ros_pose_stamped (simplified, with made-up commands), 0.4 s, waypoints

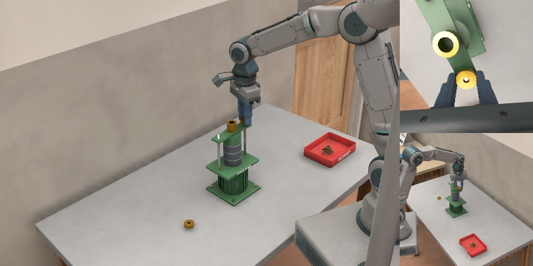R 487 219 1025, -1 0 -100, 100 6 -1, 28. Camera -646 733 1719, 82 -26 -51, -34 -94 -6
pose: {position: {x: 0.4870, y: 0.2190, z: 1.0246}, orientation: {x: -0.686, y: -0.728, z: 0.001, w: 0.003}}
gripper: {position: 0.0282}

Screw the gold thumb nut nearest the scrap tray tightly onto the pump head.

pose: {position: {x: 0.4887, y: 0.2205, z: 1.0244}, orientation: {x: -0.946, y: -0.323, z: 0.000, w: 0.003}}
gripper: {position: 0.0000}
